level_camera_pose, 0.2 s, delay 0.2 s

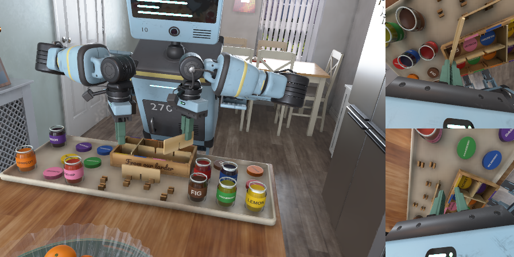R -190 388 811, 0 100 0, -40 0 92, 24. L 7 371 822, 0 100 -1, -71 1 71, 3. Base. Camera 1409, 3 39 92, 100 -7 0
R453597453500600500460500592024 L502593456500600499429501571003 B500500500

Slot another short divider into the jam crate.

R460598444500600500508500600024 L496595472500600500404500527000
